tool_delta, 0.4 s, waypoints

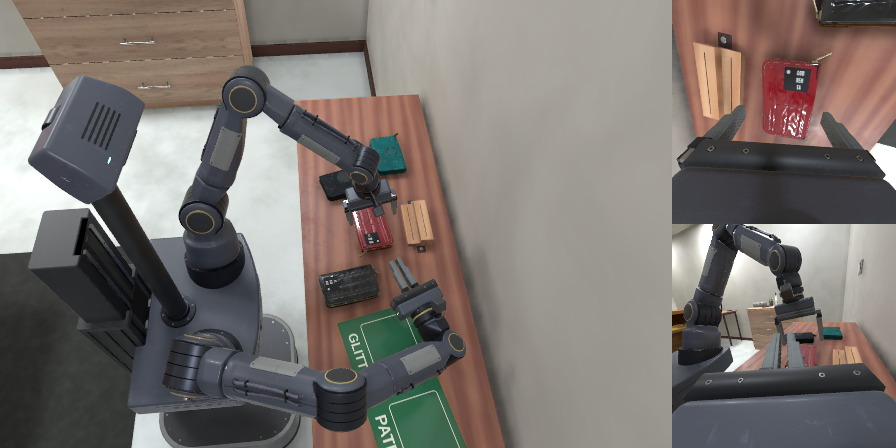R 151 1058 573, -45 -12 89, 89 0 45, 8. L 106 1134 768, 16 99 3, -97 16 -20, 110. Base. Camera 1210, 1 84 55, 100 -1 0

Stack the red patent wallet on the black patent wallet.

R500500500500500500501 L496506546501500499500 B500500500
